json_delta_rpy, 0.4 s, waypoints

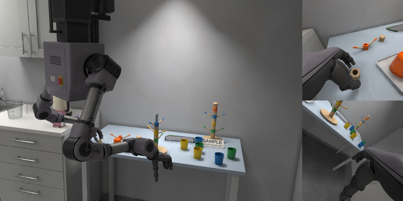R 303 -328 914, 17 -17 -97, 97 22 13, 96, tips 15 -12 123, 26 105 124, 5 106 125, -11 40 66, -27 37 59. L 400 441 840, 26 -38 -89, -83 -55 0, 48, tips 15 -15 124, 23 -78 125, 5 -78 125, -11 -40 66, -27 -37 60. Base. Camera -587 -1201 1568, 66 72 -22, 74 -67 3

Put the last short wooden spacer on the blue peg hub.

{"right": {"position": {"x": 0.2, "y": 0.1, "z": 0.7}, "rotation": {"roll": 0.4, "pitch": -0.1, "yaw": 0.6}, "thumb": {"thumb_x": 0.0, "thumb_y": 0.3, "thumb_z": 0.1}, "index": {"index_x": 0.0, "index_y": -0.1, "index_z": 0.0}, "ring": {"ring_x": 0.1, "ring_y": -0.5, "ring_z": 0.4}, "little": {"little_x": 0.1, "little_y": 0.0, "little_z": -0.1}}, "left": {"position": {"x": 3.0, "y": -2.7, "z": -12.0}, "rotation": {"roll": 0.2, "pitch": 0.0, "yaw": 0.1}, "thumb": {"thumb_x": 0.1, "thumb_y": 0.8, "thumb_z": 0.0}, "index": {"index_x": 0.0, "index_y": 0.4, "index_z": 0.0}, "middle": {"middle_x": 0.0, "middle_y": 0.7, "middle_z": 0.0}, "ring": {"ring_x": -0.2, "ring_y": -0.1, "ring_z": -0.7}, "little": {"little_x": 0.0, "little_y": 0.0, "little_z": 0.1}}, "base": {"forward": -0.1, "left": -0.5, "turn_left": 0.0}}
